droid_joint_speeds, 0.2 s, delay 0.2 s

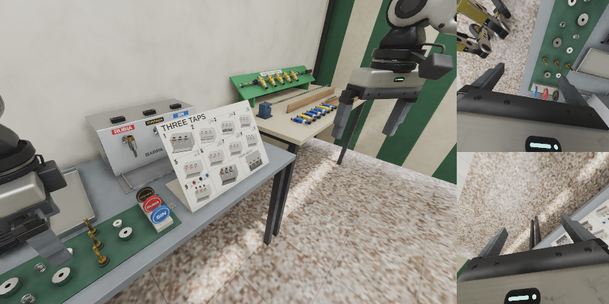R joints 136 55 -119 87 115 -101 28, 442 -339 1068, 0 0 -100, 0 100 0, 110. L joints 121 65 -107 124 107 -92 6, 349 251 964, 0 0 -100, 78 62 0, 110. Torso joints 332. Base. Head -7 31. Camera 129 -11 1228, 85 -10 -52, -12 -99 0

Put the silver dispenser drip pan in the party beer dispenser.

[0.01, 0.01, 0.00, 0.01, 0.00, 0.00, 0.00, 0.00, 0.00, 0.00, 0.00, 0.01, 0.00, 0.00, 0.01, 0.00, 0.000, 0.285, 0.016, 0.53, 0.00, 0.00]
